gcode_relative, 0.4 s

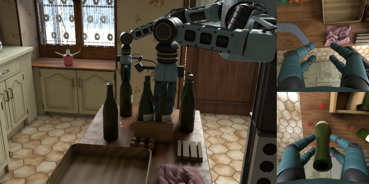R 589 -316 236, 0 1 -100, -15 99 1, 33, tips 19 -24 131, 19 25 131, -19 25 131, -19 -24 131. L 307 438 393, 0 0 -100, -3 -100 0, 33, tips 18 24 131, 19 -24 131, -19 -25 131, -19 25 131. Base. Camera 248 1240 724, 16 -93 -34, -98 -18 1

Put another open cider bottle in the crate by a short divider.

T1 G91 G1 X0.2 Y-0.2 Z-0.6 A0.0 B0.0 C0.0 S23.6
T1 M100 (thumb) 0.0 4.9 0.0
T1 M100 (index) 0.0 -5.4 0.1
T1 M100 (middle) 0.0 -4.9 -0.1
T1 M100 (ring) 0.0 5.4 -0.2
T2 G91 G1 X0.0 Y0.0 Z0.0 A0.0 B0.0 C0.0 S32.3
